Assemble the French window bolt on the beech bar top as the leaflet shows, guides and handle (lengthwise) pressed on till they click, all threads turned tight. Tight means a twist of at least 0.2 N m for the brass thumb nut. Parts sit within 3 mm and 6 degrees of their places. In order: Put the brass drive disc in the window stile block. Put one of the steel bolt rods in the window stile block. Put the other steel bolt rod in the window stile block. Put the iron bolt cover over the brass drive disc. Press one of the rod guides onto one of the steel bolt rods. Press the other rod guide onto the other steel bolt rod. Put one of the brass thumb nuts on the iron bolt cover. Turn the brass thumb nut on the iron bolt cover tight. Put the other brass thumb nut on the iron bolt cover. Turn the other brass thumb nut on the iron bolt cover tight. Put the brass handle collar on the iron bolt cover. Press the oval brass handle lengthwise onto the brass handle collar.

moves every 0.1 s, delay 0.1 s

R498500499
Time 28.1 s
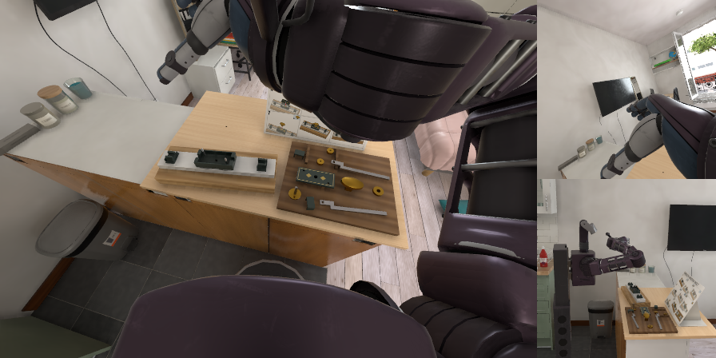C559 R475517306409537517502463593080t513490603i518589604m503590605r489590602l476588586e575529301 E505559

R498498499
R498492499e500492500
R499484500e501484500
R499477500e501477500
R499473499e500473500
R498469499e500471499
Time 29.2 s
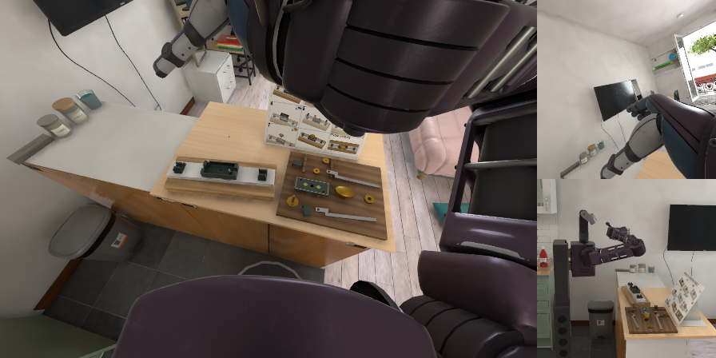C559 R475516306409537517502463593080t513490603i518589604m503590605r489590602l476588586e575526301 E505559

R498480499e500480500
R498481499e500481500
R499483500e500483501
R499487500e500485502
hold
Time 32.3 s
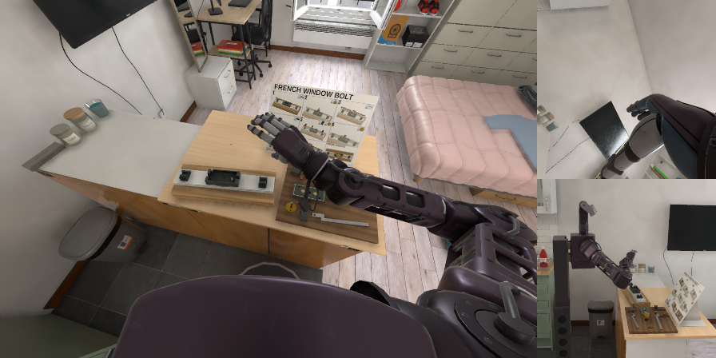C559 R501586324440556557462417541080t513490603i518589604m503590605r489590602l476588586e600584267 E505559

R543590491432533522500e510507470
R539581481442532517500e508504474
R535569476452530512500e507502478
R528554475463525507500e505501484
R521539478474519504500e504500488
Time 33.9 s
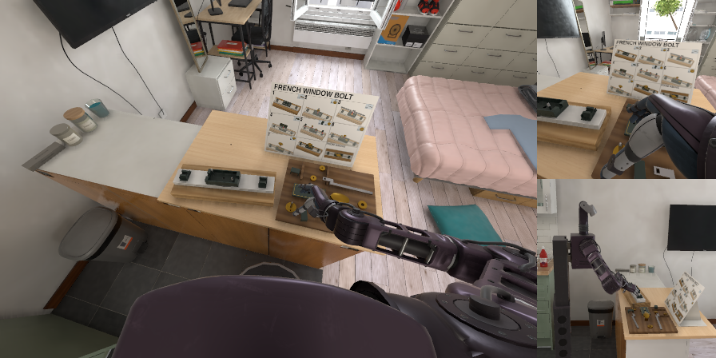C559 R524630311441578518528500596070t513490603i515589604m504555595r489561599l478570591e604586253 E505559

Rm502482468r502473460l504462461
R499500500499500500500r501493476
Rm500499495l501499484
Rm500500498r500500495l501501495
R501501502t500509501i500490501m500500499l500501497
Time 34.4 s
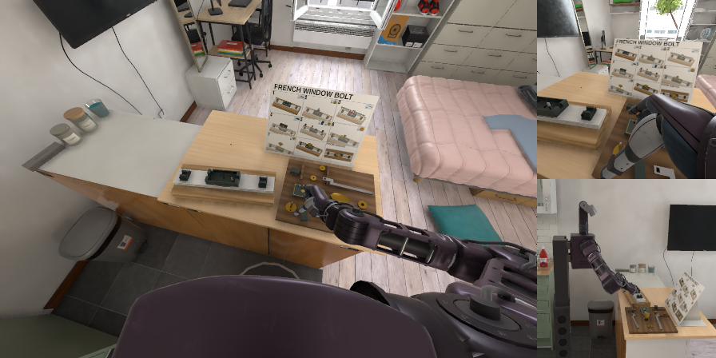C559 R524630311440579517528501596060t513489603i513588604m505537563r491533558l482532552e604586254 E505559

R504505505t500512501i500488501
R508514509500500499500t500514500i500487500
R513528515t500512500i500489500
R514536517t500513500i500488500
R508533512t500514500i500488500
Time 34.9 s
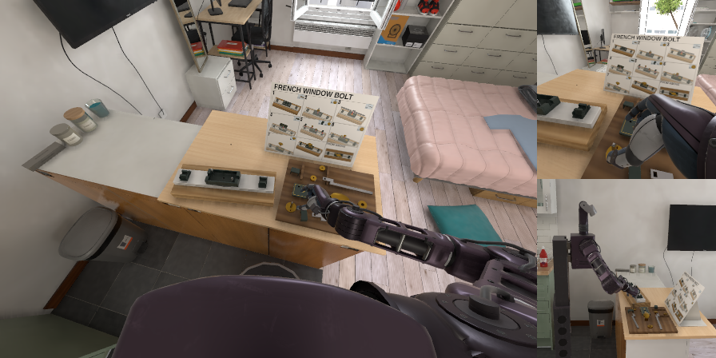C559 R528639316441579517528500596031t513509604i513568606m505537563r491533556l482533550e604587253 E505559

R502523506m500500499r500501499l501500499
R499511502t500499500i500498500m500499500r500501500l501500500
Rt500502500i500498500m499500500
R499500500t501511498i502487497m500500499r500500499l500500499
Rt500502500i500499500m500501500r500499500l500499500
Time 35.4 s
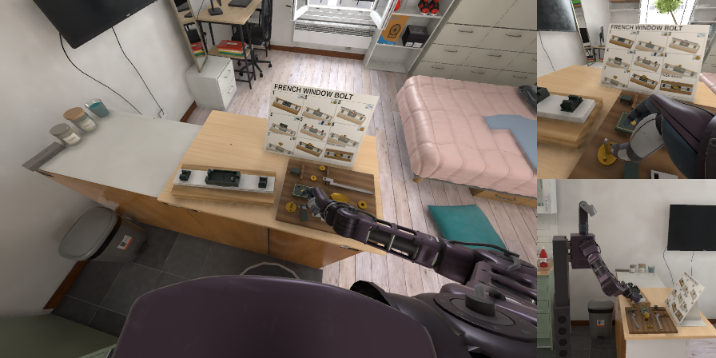C559 R529645318441579517528500596015t513519604i513557605m505536562r492534555l482533550e602590253 E505559

Rt499500500m500500501l500499500
Rm500500501r500500501l500500501
Rt500499500
R498499500
hold
hold
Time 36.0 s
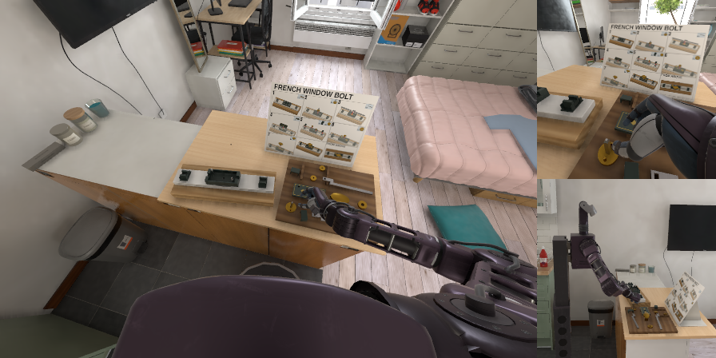C559 R529645318441579517528500596016t513519604i513560605m505537563r492534556l482533551e602590253 E505559

hold
R496501500
R492502500
R486505501
R482507501e489511508
R484509501
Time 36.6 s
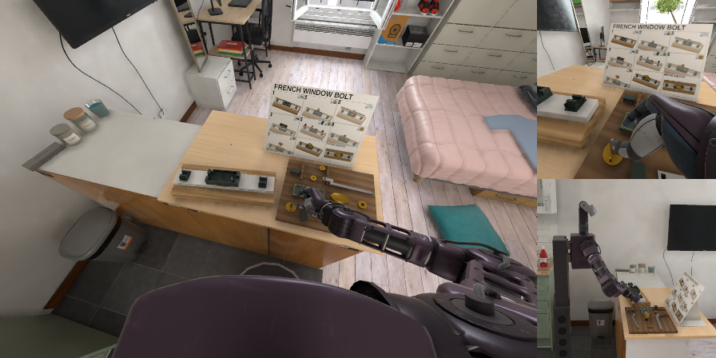C559 R524647318441579517528500596016t513519604i513560605m505537563r492534556l482533551e599593255 E505559

R490509501
R496512500
R499514500
R499514499
R499513499
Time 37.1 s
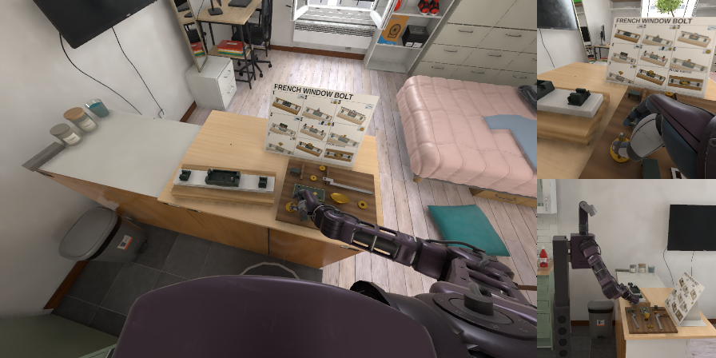C559 R522653318441579517528500596016t513519604i513560605m505537563r492534556l482533551e596597255 E505559

R499509500
R499506500
R499503500
hold
hold
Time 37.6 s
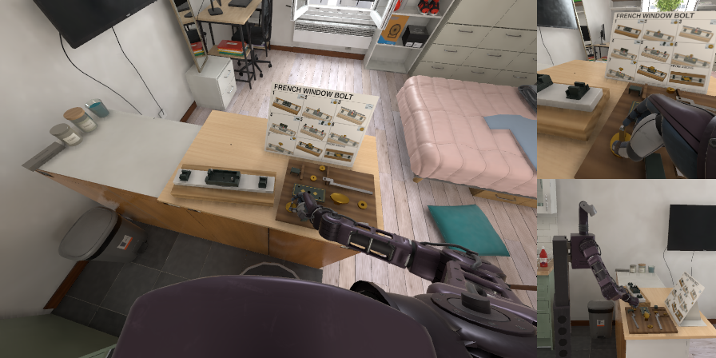C559 R522656318441579517528500596016t513519604i513560605m505537563r492534556l482533551e595598254 E505559

Rt500504500i500495500
hold
Ri500495500
Rt500503500i500494500
Rt500503500i500495500
Ri501494500
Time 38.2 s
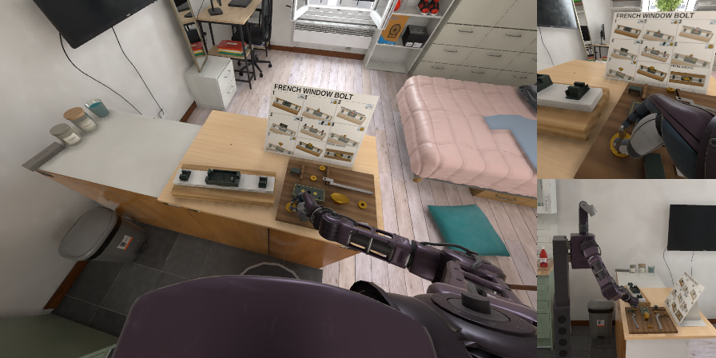C559 R522656318441579517528500596007t513524604i513552606m505537563r492534556l482533551e595598254 E505559

Rt500503500i501494500
Rt500503500i501494500
Rt500504500i501494499
Rt500504500i500499499
Rt499500500i500497499
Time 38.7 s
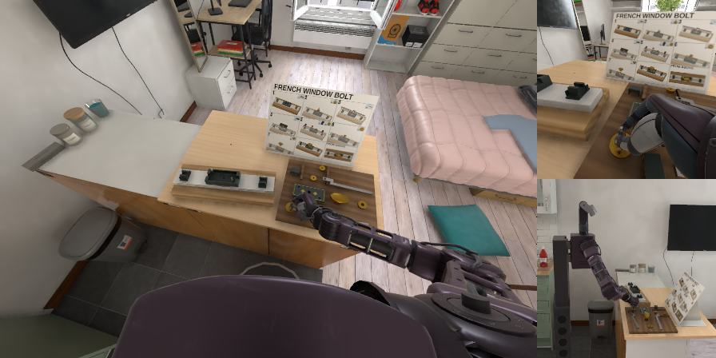C559 R522656318441579517528500596001t513528604i514546606m505537563r492534556l482533551e595598254 E505559

Rt500504499i501493498m500500499r500500499l500500499
Rt500505498i501489497m500500497r500500497l501500498
Rt501506498
Rt501507498m500500497r500500497l501500498
Rm500500497l500500498
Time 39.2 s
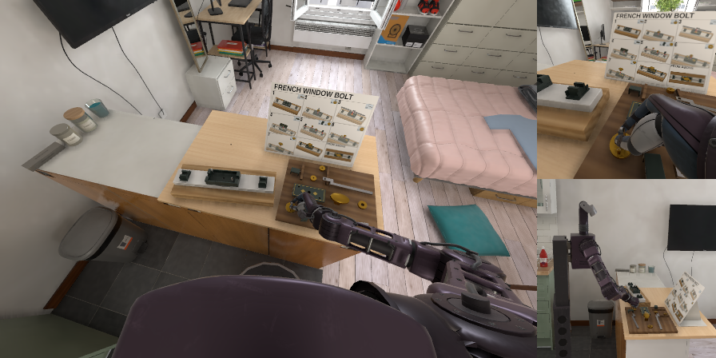C559 R522656318441579517528500596000t513528604i514544606m505537558r492533552l482533547e595598254 E505559

Rr500500498l500500498
Rm500500497r500500498l500500498
R499498499
R499494499
R493482502m500501499r500501498l500501499
R481465507500499500500e499492518
R467456513500498500500e491495530
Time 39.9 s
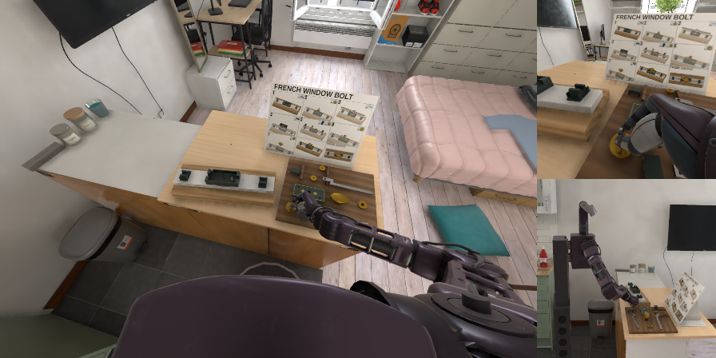C559 R521651318441579517528500596000t512528604i514544606m505537555r492534550l482534545e595597257 E505559

R453455518500497500500e479500540
R444461522499497500500
R440467524499496500500
R438472524499496500500e451505545
R437476524500497500500e447502543
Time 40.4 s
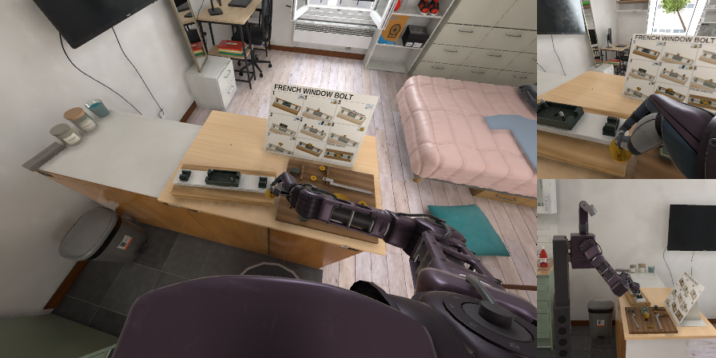C559 R497633328440579513523501597000t512528604i514544606m505538555r492534549l482534545e579599277 E505559

R435482525500497500500e442500539
R434489525499497500500e440498533
R435499525499496500500e439497526
R436511524499496500500e439497518
R449521519499496500500e450500508
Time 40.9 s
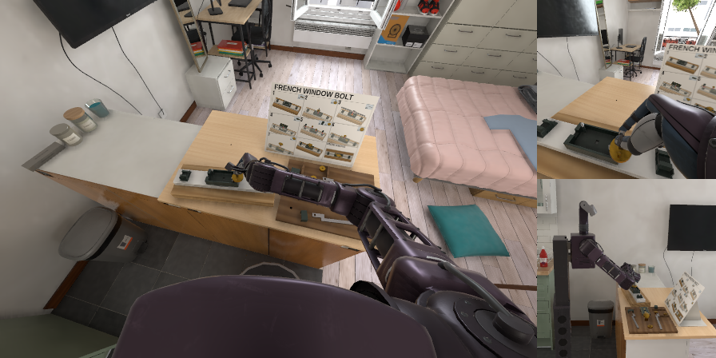C559 R466628340440579508517503598000t512528604i514544606m505538555r492534549l482534545e550598292 E505559

R469526511500497500500e468503500
R488522504i501493498r500501499l500501499e486505496
R498513500e496504497
hold
hold
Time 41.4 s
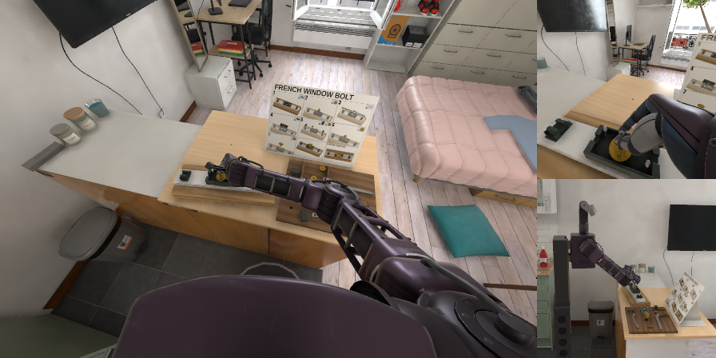C559 R455636344440579506514504599000t512528604i514544606m505538555r492535548l482535544e541599292 E505559

hold
hold
hold
hold
hold
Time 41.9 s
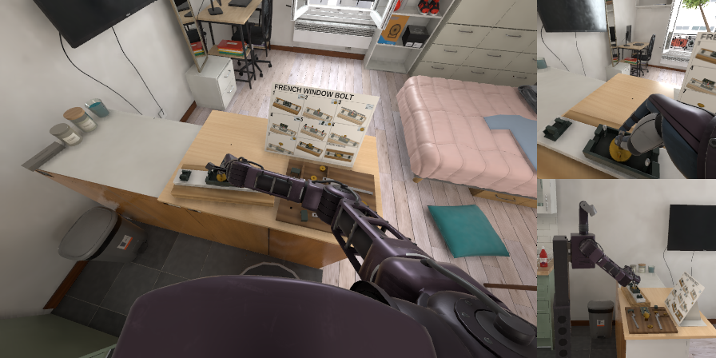C559 R455637344439579506514503599000t512528604i514544606m505538555r492535548l482535544e541599292 E505559

hold
R500501499502500501500
R501503499506499503500
R502505499509499505500
R502506499511499505500
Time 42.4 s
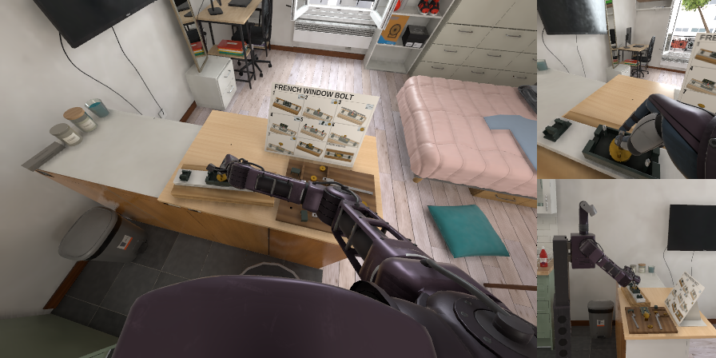C559 R455637344437577509513499599000t512528604i514544606m505538555r492535548l482535544e543601290 E505559

R502506499511499505500
R501506499508499504500
R501507499
R499499500499500499500
R499496500499500499500
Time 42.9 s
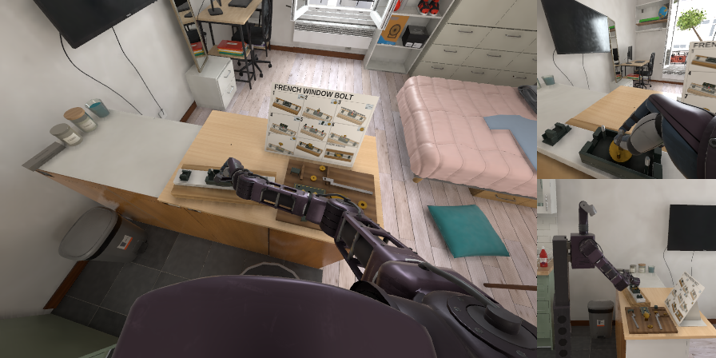C559 R456640345433572517512488598000t514528604i514544606m505538555r492535548l482535544e544605286 E505559

R498497500500500500500
R500500499
hold
hold
R500499500501500501500
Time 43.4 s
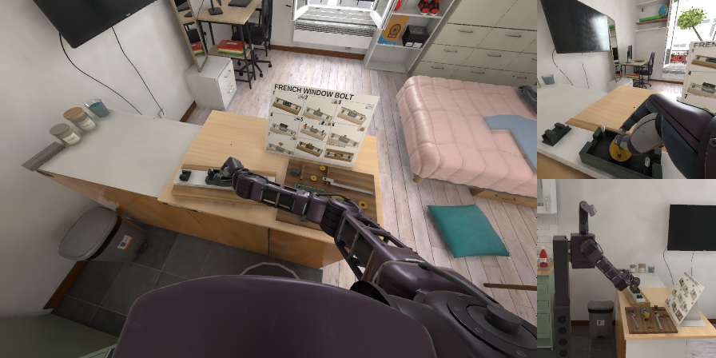C559 R456639344433572517513488599000t513528604i514544606m505538555r492535548l482535544e544605286 E505559

R500498500
R500498499501500500500
hold
hold
hold
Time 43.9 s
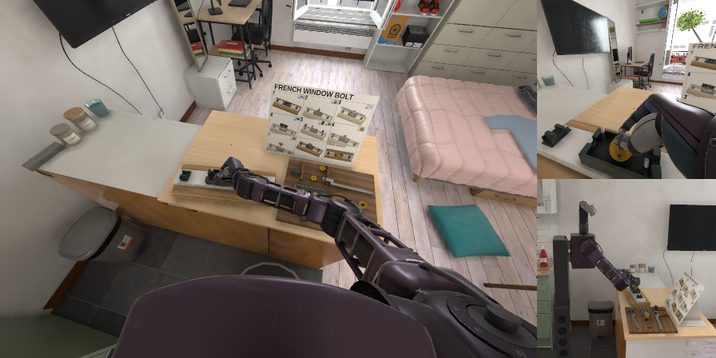C559 R456638344433572518513487598000t513528604i514544606m505538555r492535548l482535544e544605286 E505559

R499501500500501501500
R499503499501503503500
R499506499501504504500
R499507499
R499506499
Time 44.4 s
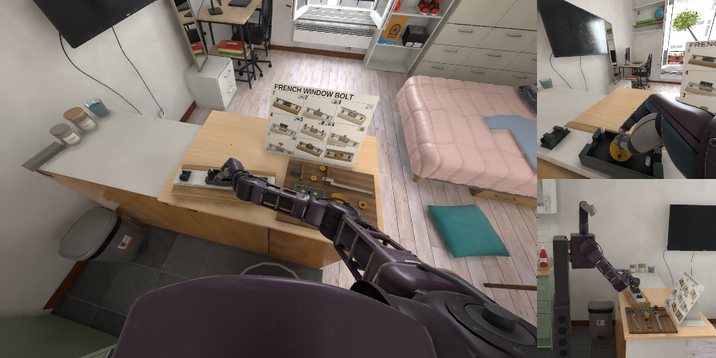C559 R456640345431569521516487598000t513528604i514544606m505538555r492535548l482535544e543608283 E505559

R499500500
R500499500
hold
hold
hold
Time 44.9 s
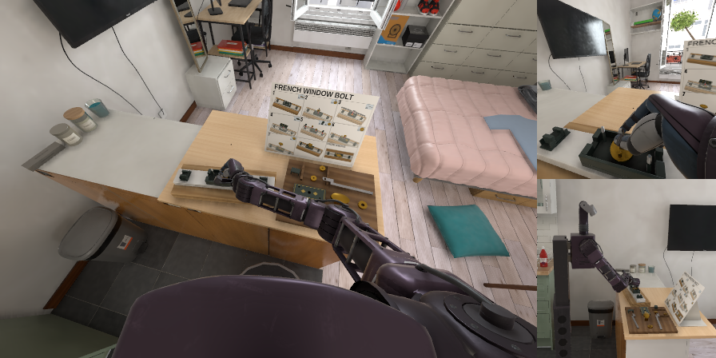C559 R456640344431569521517487598000t514528604i514544606m505538555r492535548l482535544e543608283 E505559

hold
hold
R499499500
R499498500
hold
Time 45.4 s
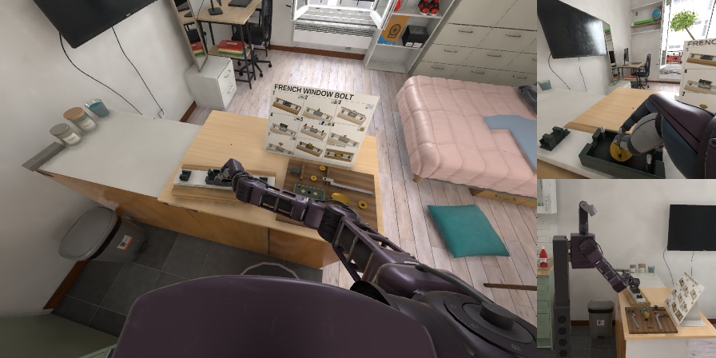C559 R456640345431569521517487598000t513528604i514544606m505538555r492535548l482535544e543608283 E505559

hold
R500499499
hold
hold
R499500499500502500500
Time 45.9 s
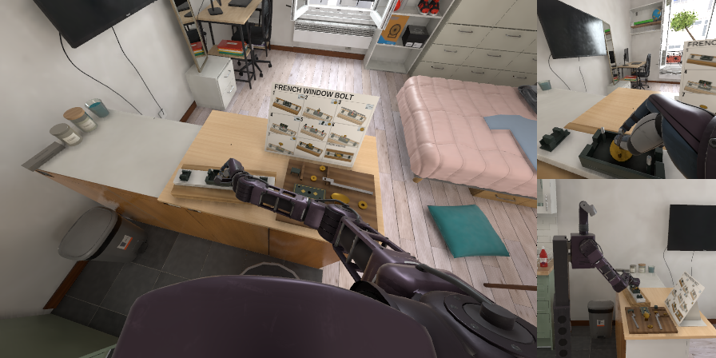C559 R456639345431569521517487598000t513528604i514544606m505538555r492535548l482535544e543608283 E505559

R500501497499504502500
R500503497499505502500
R500504498
R499506499
R499500500
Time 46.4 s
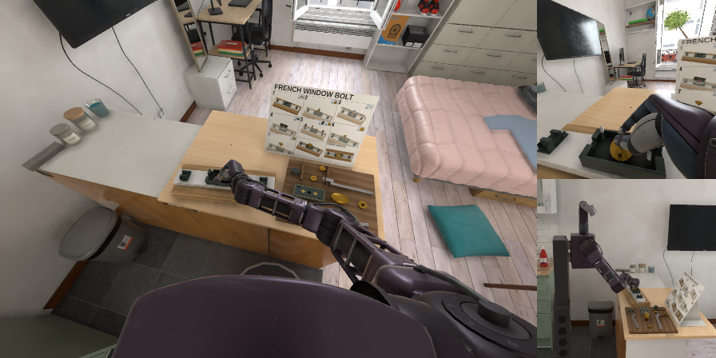C559 R456640344430568524522488597000t514528604i514544606m505538555r492535548l482535544e542610281 E505559

hold
hold
R499499499
hold
hold
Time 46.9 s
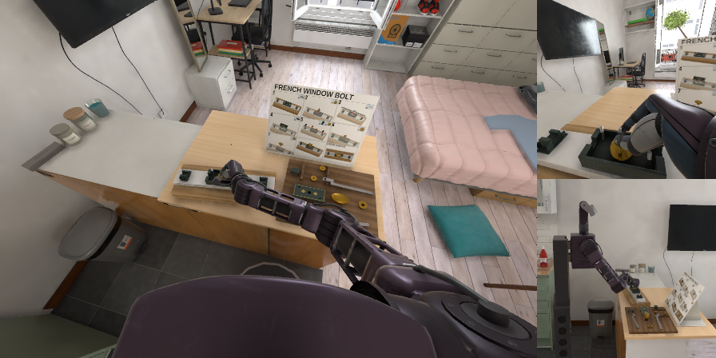C559 R456640344431568524522488597000t513528604i514544606m505538555r492535548l482535544e542610281 E505559

R500498499
hold
R500498500
hold
R499499500
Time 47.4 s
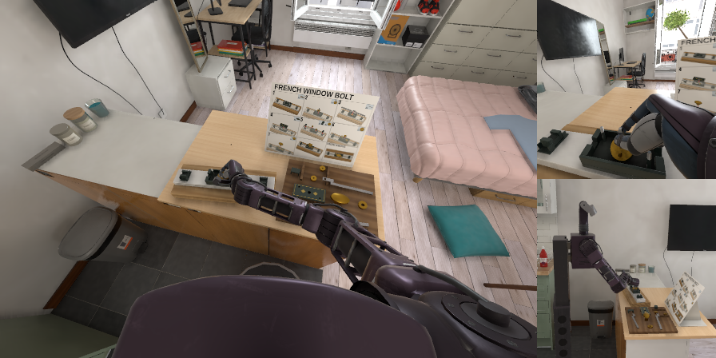C559 R456639344431568524522488597000t513528604i514544606m505538555r492535548l482535544e542610281 E505559

hold
hold
hold
R500500500499500500500
R499500502495501498500
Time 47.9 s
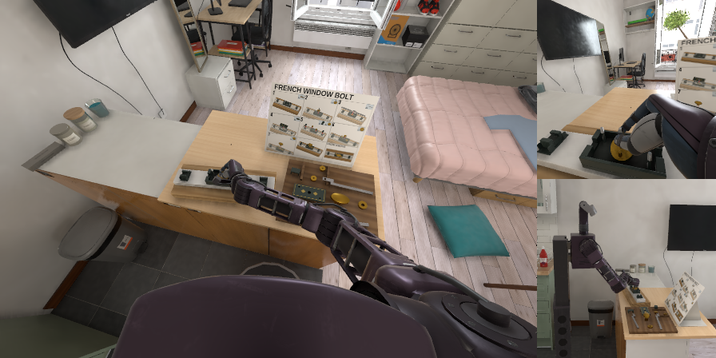C559 R456639344431568524522488597000t513528604i514544606m505538555r492535548l482535544e542609281 E505559

R498500504492502496500
R498502502493502496500
R499504500
R500505499
R500506499t499508498i501494498
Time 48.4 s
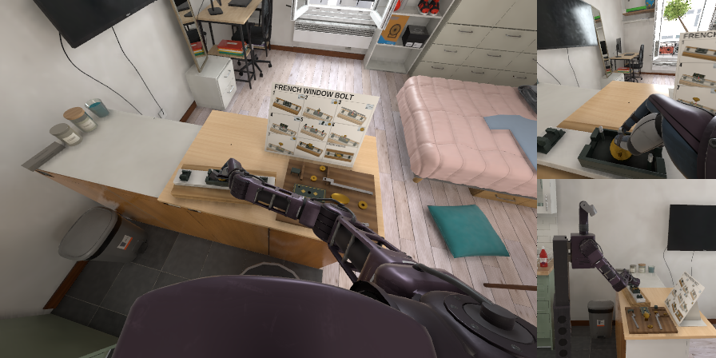C559 R455640345434572519524496597000t513528604i514544606m505538555r492535548l482535544e540608283 E505559

R500499500
hold
hold
hold
hold
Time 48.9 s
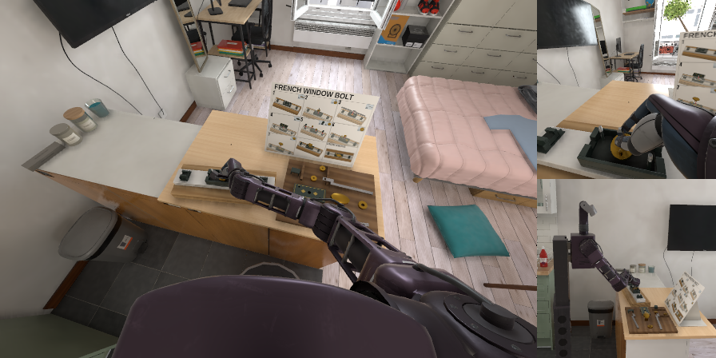C559 R456640345434573519524496597001t512527605i514543605m505538555r492535548l482535544e540608283 E505559

hold
R499498499t502509497
R499497499
R500497499
hold
